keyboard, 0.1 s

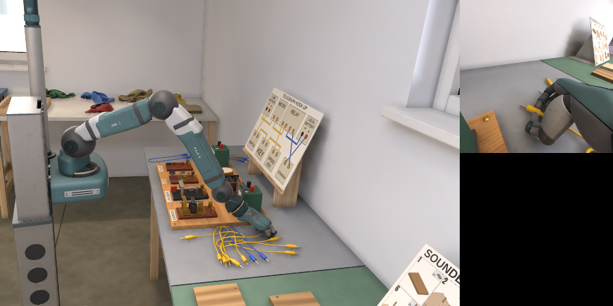R 188 758 1300, 39 84 39, 73 -3 -68, 3, tips 18 33 106, 19 57 108, 6 44 67. Base. Camera 755, 2 33 94, 100 -7 0

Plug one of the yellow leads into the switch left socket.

> d1 w1 i2 e2 l2 thumb 0 -1 0
